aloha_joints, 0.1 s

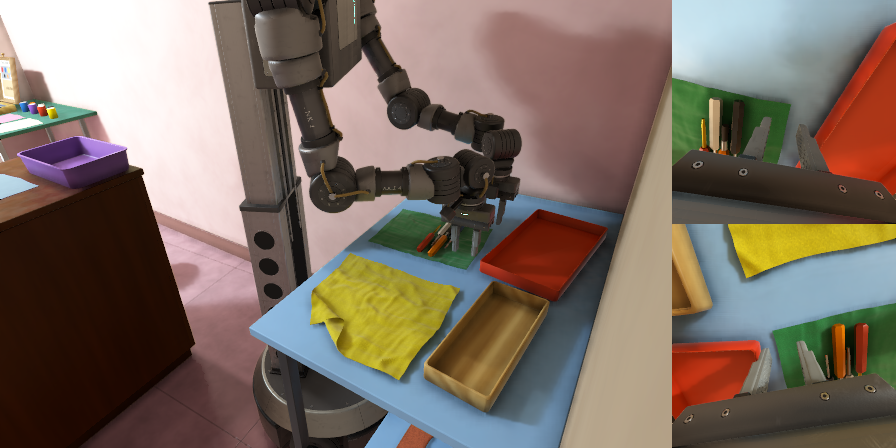R joints 4 -4 -11 91 -24 -96 -33, 423 -134 52, 2 1 -100, -93 37 -1, 36. L joints 26 -9 -22 59 -46 -87 -42, 496 29 52, -1 0 -100, 93 -37 -1, 36. Torso joints 924. Base. Camera 339 -1032 623, -22 84 -49, 97 22 -7
[0.462, -0.155, -0.384, 1.030, -0.801, -1.511, -0.737, 0.33, 0.076, -0.066, -0.201, 1.594, -0.415, -1.675, -0.576, 0.33, 0.924, 0.000, 0.000, 0.000]

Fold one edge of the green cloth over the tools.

[0.464, -0.144, -0.413, 1.011, -0.784, -1.478, -0.735, 0.33, 0.084, -0.063, -0.206, 1.563, -0.412, -1.660, -0.572, 0.33, 0.924, 0.000, 0.000, 0.000]
